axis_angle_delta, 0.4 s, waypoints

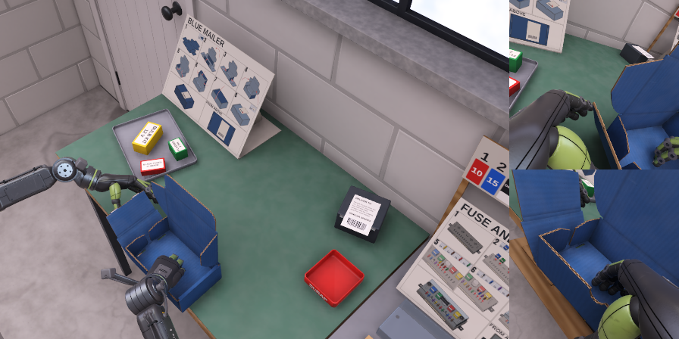R 436 47 868, -5 23 -97, 90 44 6, 75, tips 15 2 125, 21 92 126, 4 92 125, -13 93 121, -28 94 108. L 512 230 924, -3 -85 -53, -100 0 7, 96, tips 14 10 123, 21 -104 125, 4 -104 125, -13 -104 121, -28 -103 103. Base. Camera 236 -542 2012, 43 47 -77, 74 -67 0

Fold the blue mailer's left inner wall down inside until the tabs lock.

right position: -0.2 -0.2 -1.3; rotation: -0.35 0.94 -0.07 2.7; gripper: 7.8; thumb: 0.0 0.0 0.0; index: 0.0 0.0 0.0; middle: -0.3 0.5 0.2; ring: 0.0 0.0 0.0; little: 0.0 0.0 0.0
left position: 0.8 -2.5 -0.3; rotation: -0.46 0.85 -0.25 14.3; gripper: 9.5; thumb: 0.3 -0.4 0.1; index: 0.0 0.1 0.1; middle: 0.0 0.0 0.0; ring: 0.0 0.0 0.0; little: 0.0 0.0 0.0
base: 0.0 0.0 0.0
